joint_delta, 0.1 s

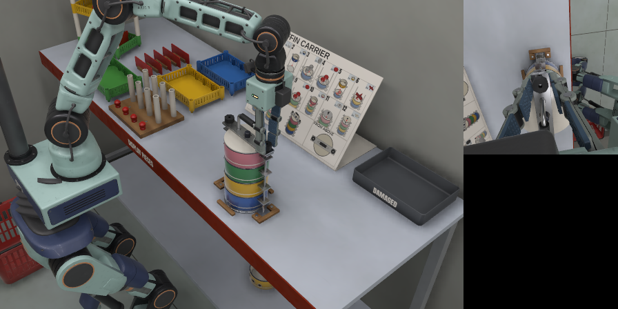R joints 29 24 -29 79 12 80 24, 365 -394 245, 1 0 -100, -99 -14 -1, 31. Torso joints 313. Base. Camera -319 -1124 1011, 48 61 -63, 78 -62 0

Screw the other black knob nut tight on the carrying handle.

R534493549501481495253500 B500500500
